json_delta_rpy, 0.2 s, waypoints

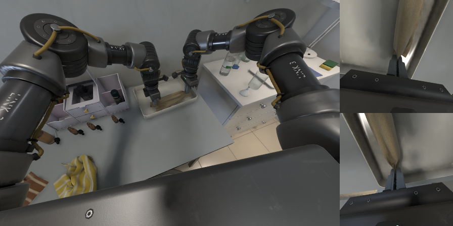R 608 -215 54, 0 0 -100, 97 24 0, 3. L 555 -6 53, 0 0 -100, -97 -23 0, 3. Base. Head -11 55. Camera 121 -13 561, 56 -11 -82, -19 -98 0

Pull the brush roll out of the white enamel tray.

{"right": {"position": {"x": 0.2, "y": 0.0, "z": 3.9}, "rotation": {"roll": -0.1, "pitch": -0.1, "yaw": 0.0}, "grip": 0.00}, "left": {"position": {"x": 0.4, "y": 0.0, "z": 3.7}, "rotation": {"roll": 0.1, "pitch": 0.0, "yaw": 0.0}, "grip": 0.00}}
